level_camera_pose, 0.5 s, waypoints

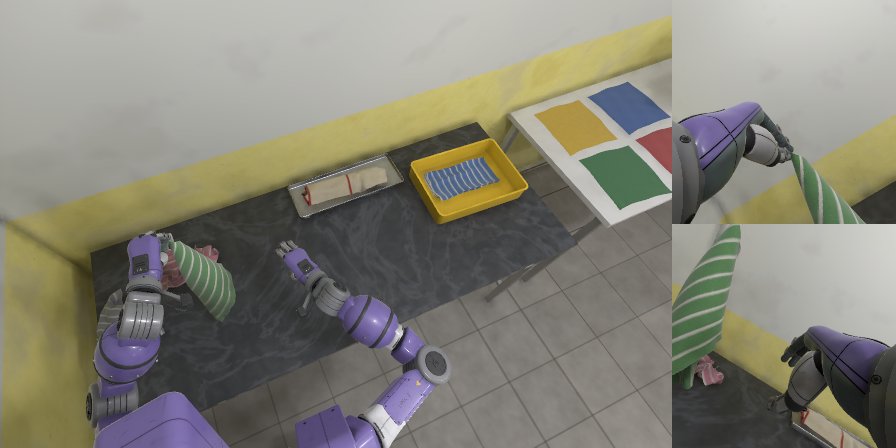R -152 1006 428, -45 81 39, -44 -57 69, 60, tips 15 9 124, 21 84 125, 4 84 125, -13 85 122. L -406 776 386, -11 74 67, 23 67 -71, 0, tips 14 -46 124, 21 -53 126, 4 -45 125, -12 -47 121. Base. Camera 1308, 0 87 49, 100 0 0
R462752357455581539456443569060t500500500i500500500m500500500r500500500 L398694346489574567523567429000t500500500i500500500m500500500r500500500 B500500500

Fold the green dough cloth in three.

Rt500499500 Lt506465479i497524488m501510494r500499500
